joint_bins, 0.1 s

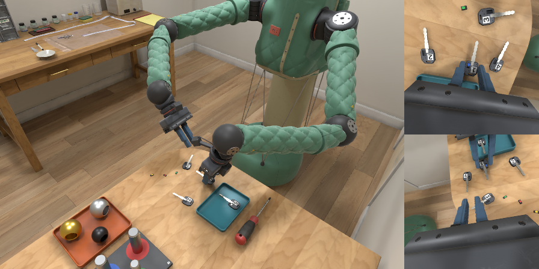R joints 85 19 -90 70 -59 55 -55, 932 136 73, -5 71 -71, 100 7 0, 15. L joints 62 31 -44 70 68 -99 -59, 976 275 33, 3 -26 -97, -100 -7 -1, 29. Torso joints 563. Camera 1428 659 726, -56 -52 -65, -70 71 3

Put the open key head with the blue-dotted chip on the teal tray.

130 133 128 136 127 127 132 127 132 128 129 118 128 128 120 44 128
